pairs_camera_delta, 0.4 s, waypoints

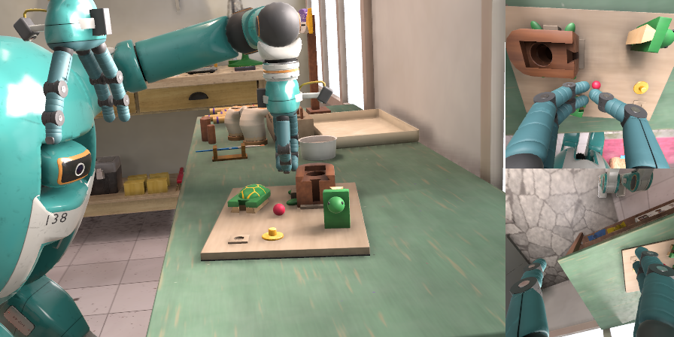R -206 -61 775, 8 97 23, 28 -24 93, 126, tips 0 -75 146, 12 74 147, -12 74 147. L 58 -7 1066, 7 96 27, -10 27 -96, 0, tips 0 8 142, 12 -8 145, -12 -9 144. Base. Camera 1122, -8 -97 -23

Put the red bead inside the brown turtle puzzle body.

R: position x=+0 y=+0 z=+0 | L: position x=+11 y=-9 z=+14 rotation rx=-0.3 ry=+0.1 rz=-0.1 grip=+11 thumb thumb_x=+0 thumb_y=+7 thumb_z=+2 index index_x=+0 index_y=-5 index_z=+2 middle middle_x=+0 middle_y=-5 middle_z=+2 | base forward=+0 left=+0 turn_left=+0.0
